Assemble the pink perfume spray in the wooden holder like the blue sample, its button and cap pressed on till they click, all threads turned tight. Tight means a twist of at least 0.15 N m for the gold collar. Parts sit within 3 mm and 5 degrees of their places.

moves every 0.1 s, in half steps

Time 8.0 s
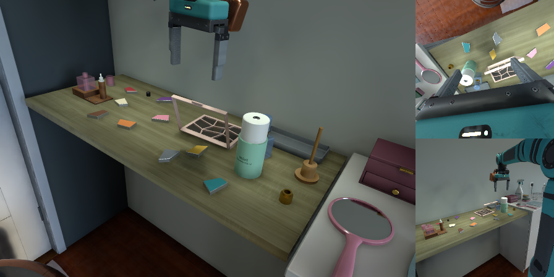C530 R493542392500600500429500570110

R498498498500500500460
R489500508500500500460
R477504522500502500460
R456512548500504500460
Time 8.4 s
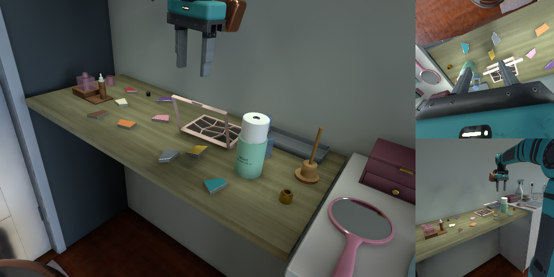C530 R492542394500600500429500571049

R433520572500508500474
R413528594500512500500
R401532608500516500500
R396534615502518500500
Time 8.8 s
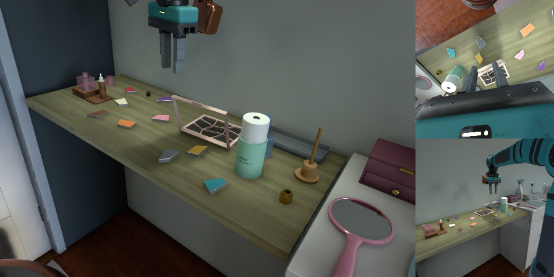C530 R478547409500600499434501575033

R393534618502520500500
R393534618502522500500
R393536618502522500500
R393536618502524502500
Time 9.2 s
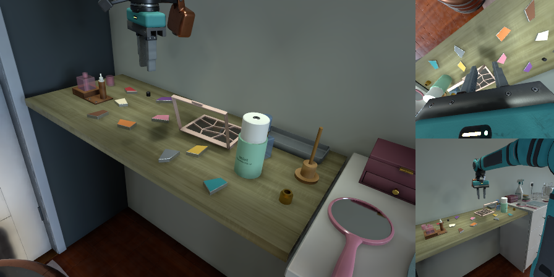C530 R461553428501600500443501582033

R393536618502524502500
R393536618500524502500
R393536618500524500500
R393536620500524500500
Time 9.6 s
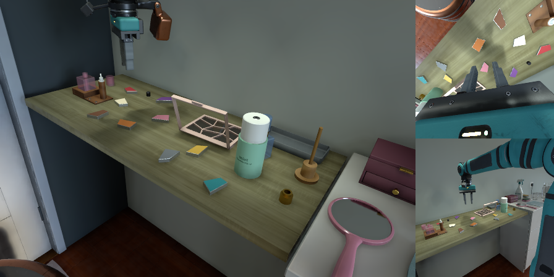C530 R444560448501600499455501589033

R393536618502524502500
R395536618502522502500
R395538618502522502500
R398536615502518502500
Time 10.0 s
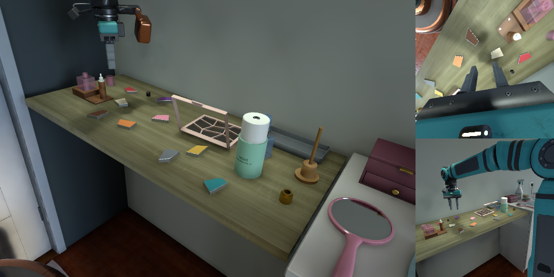C530 R426566467501600499467501594033

R401536610502516502500
R418532591502512502500
R437528570500508500500
R461518543
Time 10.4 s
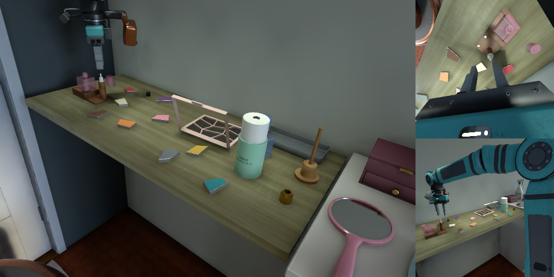C530 R413571482501600500473501596033

hold
R493500505
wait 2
R500498498
hold
R501496496
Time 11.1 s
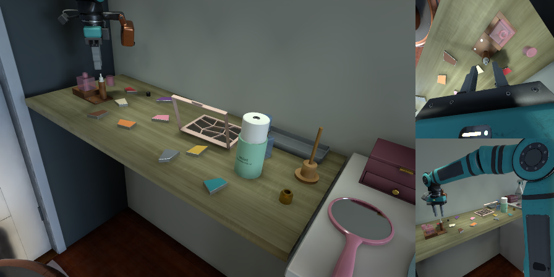C530 R412572484501600500473500596033

hold
hold
hold
R500498498
R500506500
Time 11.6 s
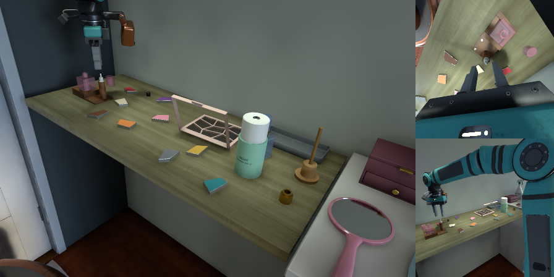C530 R412572483501600500473500596033

R502516502
R504528501
R504536501
R502538500
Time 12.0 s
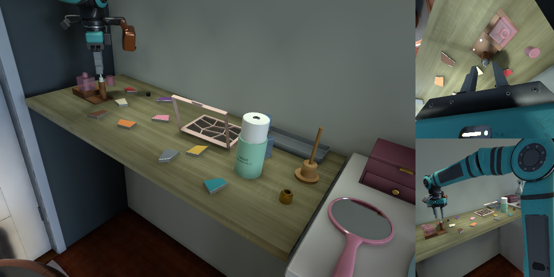C530 R412577484500600500473500596033

R500538500
R500530498
R500522498
hold
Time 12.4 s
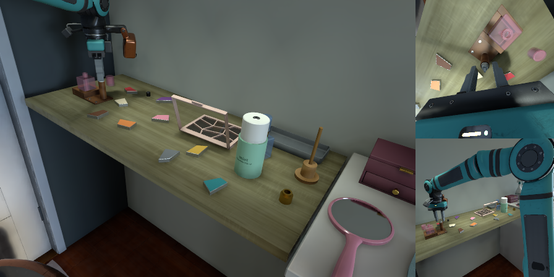C530 R412582484501600500473500596033

hold
hold
R502498498500500500466
hold
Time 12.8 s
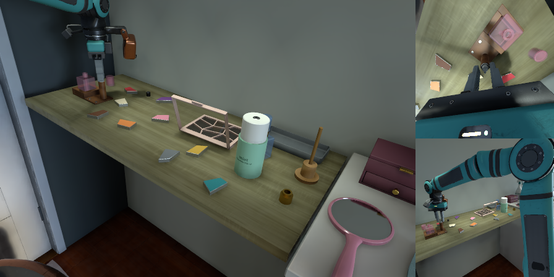C530 R412583484501600500473501596013

hold
hold
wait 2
R500482498
R500460498
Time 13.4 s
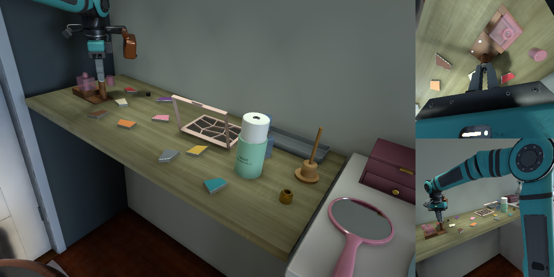C530 R413582484500600499473501596011

R499424496502502500500
R497398496
R487390504500504500500
R470402513500504500500
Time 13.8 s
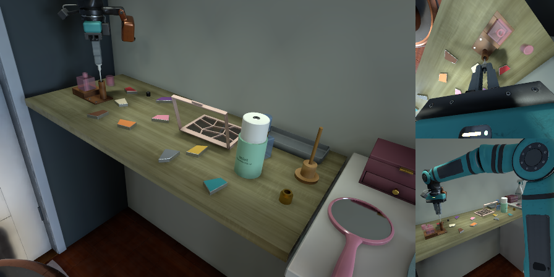C530 R412567484501600500475500597011

R441434533
R416464543500504502500
R414490543
R431502534
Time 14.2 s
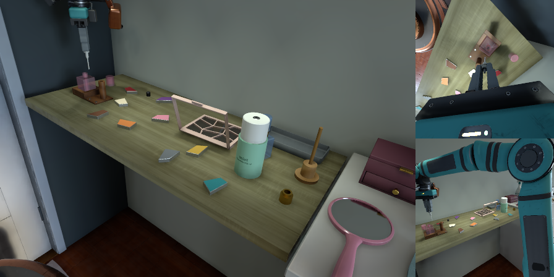C530 R399561491501600500477500597011

R459506519
hold
hold
hold
hold
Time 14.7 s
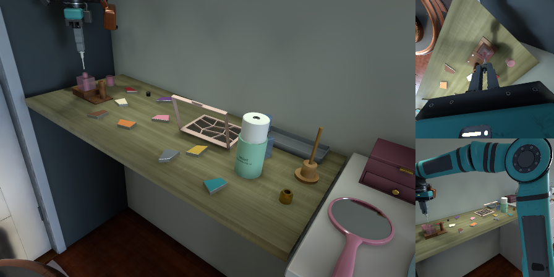C530 R396562493500600500477500597011

R500504498
R499512496
R499524496
R501536496
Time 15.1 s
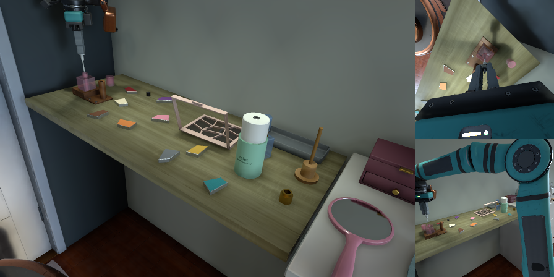C530 R396564493500600500477500597011

R501546496
R502552498
R500550498
R500548498
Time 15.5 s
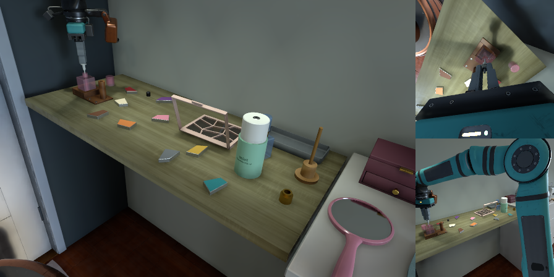C530 R396573493500600500477500597011

R500540498
R499532496
R500522498
R499516496
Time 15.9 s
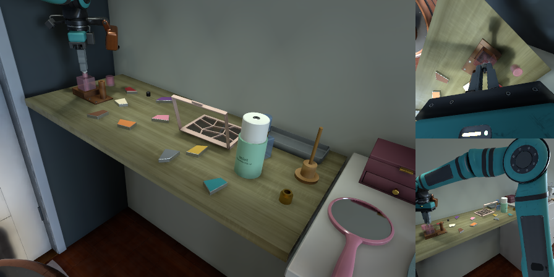C530 R396579493500600500477500597011

hold
hold
hold
R502498498500500500522
hold
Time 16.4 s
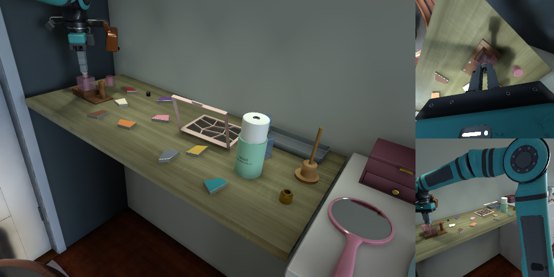C530 R396579493500600500477500597015

hold
hold
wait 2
R500476498500500500514
R503454495
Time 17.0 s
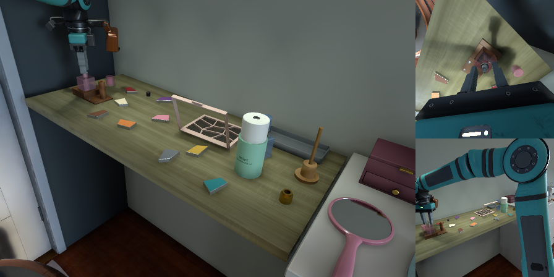C530 R396579493500600500477500597039

R518430485
R542418470
R576424448
R604438431500502500500
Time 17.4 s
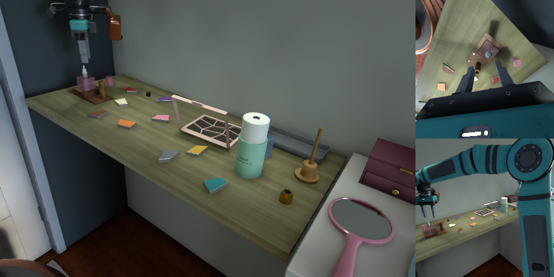C530 R401568490500600500477500597047

R626458417
R635472412
R638482407
R638486405
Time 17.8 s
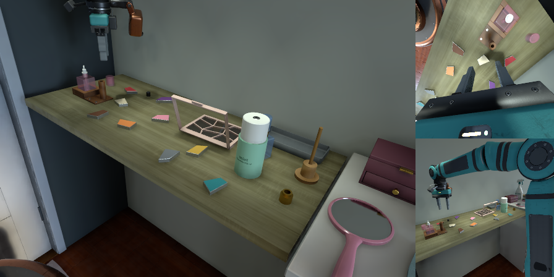C530 R422562476499600500478500597047

R636486404
R636486404500502498500
R635486402
R635486398
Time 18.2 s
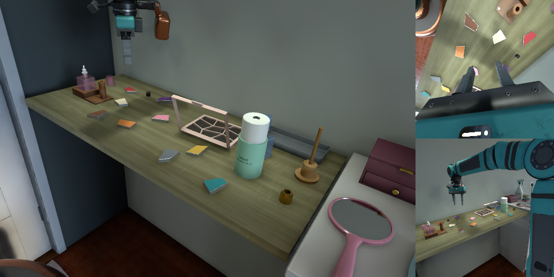C530 R445560461499600500478500598047

R632488396
R630488394
R628488393
R627486391
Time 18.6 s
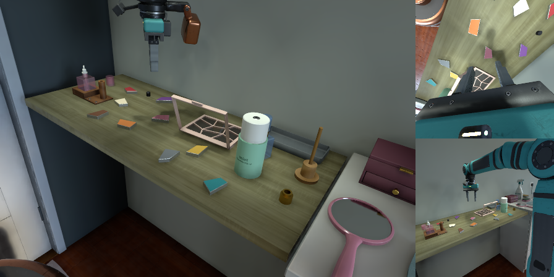C530 R466558445499600500479499598047

R625486391
R625486389500502498500
R623488387
R622488386
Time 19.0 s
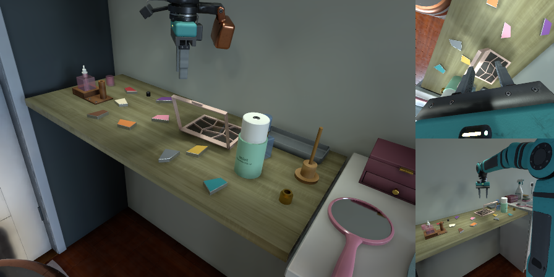C530 R487556427500600501479499598047

R620488384
R618488382
R615488379
R615488379498502498500
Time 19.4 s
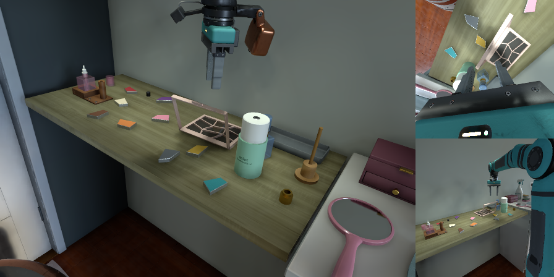C530 R506554408500600501479499598047

R613486377
R610488375
R608494376
R606506376
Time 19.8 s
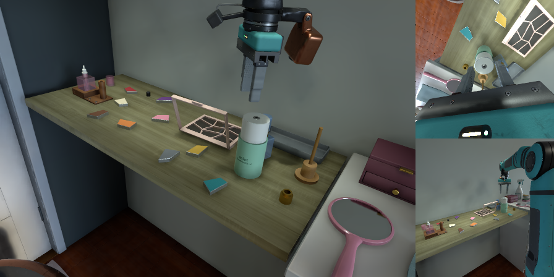C530 R524552388500600501480499598047

R600534383
R587566396
R569604417
R550630439
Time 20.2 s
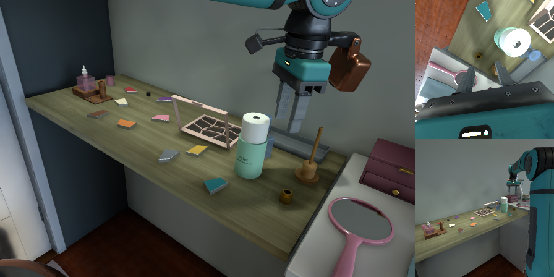C530 R540561371500600500480500598047

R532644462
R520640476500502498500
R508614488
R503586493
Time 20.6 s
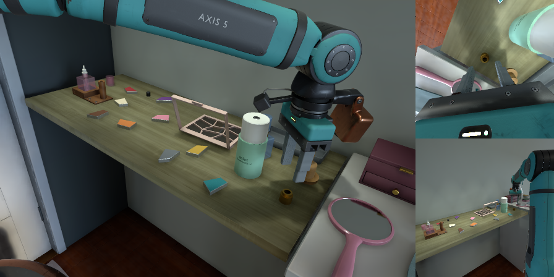C530 R545584365500600500481500598047

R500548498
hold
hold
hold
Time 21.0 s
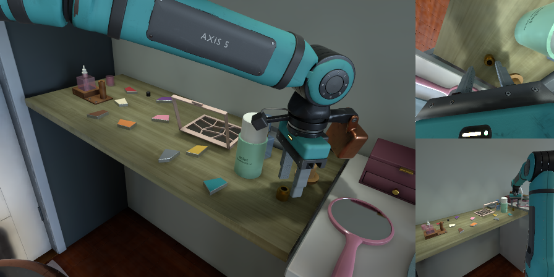C530 R545590365500600500481500598047

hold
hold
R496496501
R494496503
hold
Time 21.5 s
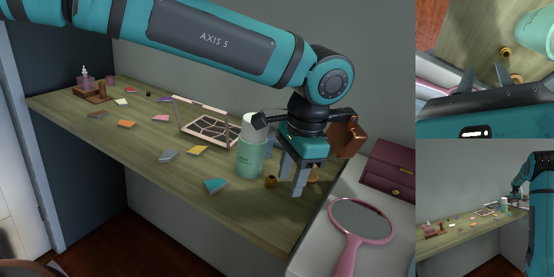C530 R545590365500600500481500598047

hold
hold
hold
R495488505499528504500
R490482510499556508500
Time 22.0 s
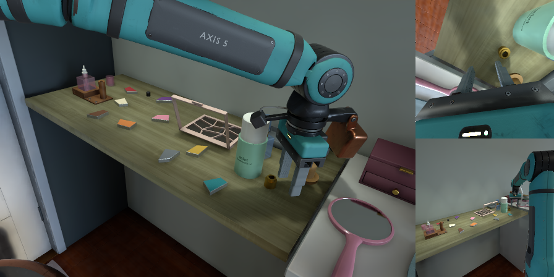C530 R544590366500600500488500599047

R485480517500586514500
R483486521503602516500
R484492525505612515500
R484496527507616515500
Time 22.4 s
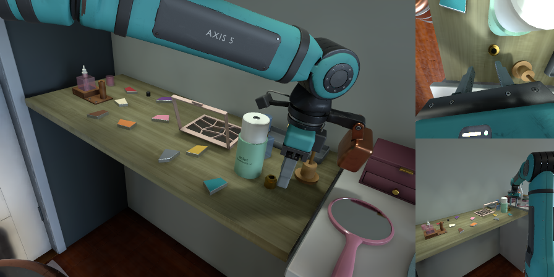C530 R542588369492600504543500590047

R484498527511616514500
R485498529512616512500
R487500529514616510500
R489502530515614507500
